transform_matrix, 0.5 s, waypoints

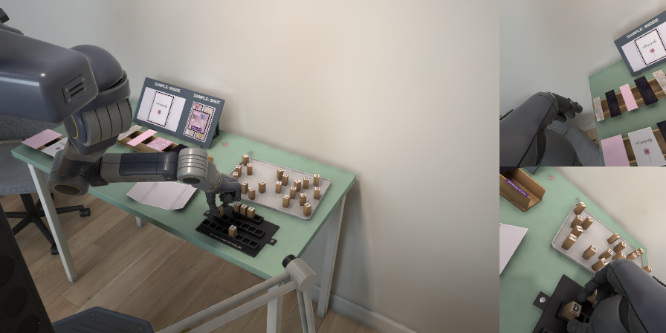R 327 -342 44, 0 0 -100, 96 -27 0, 14, tips 15 26 124, 15 67 126, 6 43 73, -10 41 64, -21 39 59. L 455 330 321, 0 0 -100, -100 0 0, 96, tips 15 12 123, 21 -106 124, 4 -106 125, -13 -107 122, -28 -104 102. Base. Camera -504 -684 801, 78 25 -57, 30 -95 0
right matrix: 0.268 0.964 0.001 0.327 0.964 -0.268 -0.001 -0.342 -0.001 0.001 -1.000 0.044; gripper: 0.014; thumb: 0.015 0.026 0.124; index: 0.015 0.067 0.126; middle: 0.006 0.043 0.073; ring: -0.010 0.041 0.064; little: -0.021 0.039 0.059
left matrix: 0.000 -1.000 -0.002 0.455 -1.000 0.000 -0.002 0.330 0.002 0.002 -1.000 0.321; gripper: 0.096; thumb: 0.015 0.012 0.123; index: 0.021 -0.106 0.124; middle: 0.004 -0.106 0.125; ring: -0.013 -0.107 0.122; little: -0.028 -0.104 0.102
base: 0.000 0.000 0.000

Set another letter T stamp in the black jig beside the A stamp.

right matrix: 0.477 0.879 -0.003 0.369 0.879 -0.477 0.000 -0.338 -0.001 -0.003 -1.000 0.077; middle: 0.006 0.044 0.074; ring: -0.010 0.040 0.066
left matrix: 0.000 -1.000 -0.001 0.455 -1.000 0.000 -0.001 0.330 0.001 0.001 -1.000 0.321
